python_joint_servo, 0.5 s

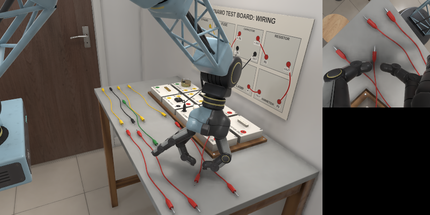R joints 55 47 52 109 130 -66 72, 592 -217 36, -25 -11 -96, -64 76 8, 18, tips 0 -22 158, 30 125 157, 0 19 160, -30 124 157. Torso joints 479. Camera 241 -652 503, 42 79 -46, 89 -46 0
arm.servo_j([0.968, 0.826, 0.908, 1.895, 2.274, -1.146, 1.254])
arm.gripper.move(0.018)
arm.move_thumb(0.000, -0.022, 0.158)
arm.move_index(0.030, 0.125, 0.157)
arm.move_middle(0.000, 0.019, 0.160)
arm.move_ring(-0.030, 0.124, 0.157)
torso.move(0.479)

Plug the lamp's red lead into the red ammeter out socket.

arm.servo_j([0.988, 0.846, 0.893, 1.917, 2.240, -1.118, 1.268])
arm.move_index(0.030, 0.125, 0.156)
arm.move_middle(0.000, 0.019, 0.161)
